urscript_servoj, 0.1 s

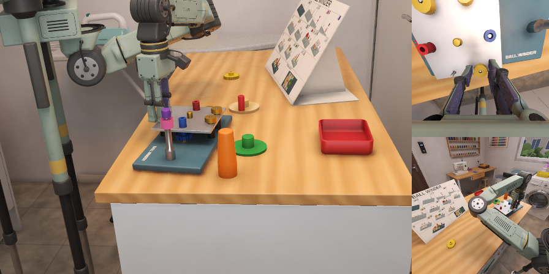R joints 3 105 68 118 66 101 -87, 386 -352 78, 0 0 -100, -64 -77 0, 33. Torso joints 592. Base. Camera 253 -1434 473, 20 90 -40, 97 -24 -6
servoj([0.0521, 1.8365, 1.1851, 2.0589, 1.1499, 1.7696, -1.5151])
rq_move(185)
set_torso([0.592])
set_base([0.000, 0.000, 0.0000])

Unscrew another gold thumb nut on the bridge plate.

servoj([0.0492, 1.8436, 1.1887, 2.0595, 1.1453, 1.7611, -0.9982])
set_base([0.000, 0.000, 0.0001])
